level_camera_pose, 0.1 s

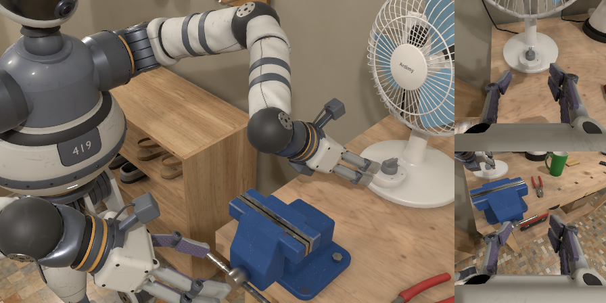R -31 518 431, 80 57 22, 27 0 -96, 70. L 225 550 711, 71 57 42, 51 0 -86, 70. Camera 1532, 0 60 80, 100 0 0
R492629358580557522527500404070 L556638428571557542551500414070

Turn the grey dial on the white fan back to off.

done
